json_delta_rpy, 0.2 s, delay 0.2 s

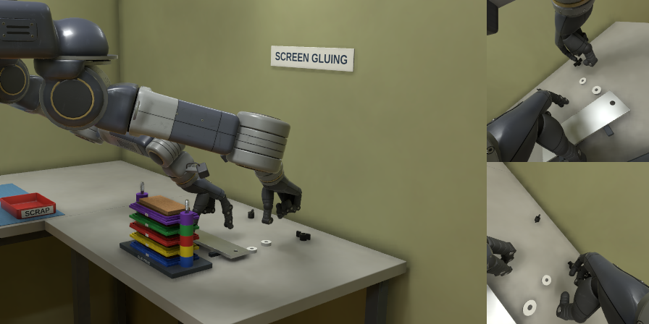R 612 -101 65, 0 0 -100, 94 34 0, 20, tips 17 23 107, 17 71 107, 6 44 74, -10 40 66, -21 39 60. L 494 0 48, 1 0 -100, -100 -4 -1, 96, tips 15 11 123, 23 -102 125, 6 -104 126, -10 -40 66, -21 -39 60. Base. Camera -307 -1133 500, 61 77 -20, 79 -62 2

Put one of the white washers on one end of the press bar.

{"left": {"position": {"x": 2.2, "y": -0.2, "z": 0.0}, "grip": 0.70, "thumb": {"thumb_x": 0.2, "thumb_y": -3.5, "thumb_z": -0.9}, "index": {"index_x": -0.2, "index_y": 6.1, "index_z": -0.1}, "middle": {"middle_x": 0.0, "middle_y": 4.2, "middle_z": 0.0}}}
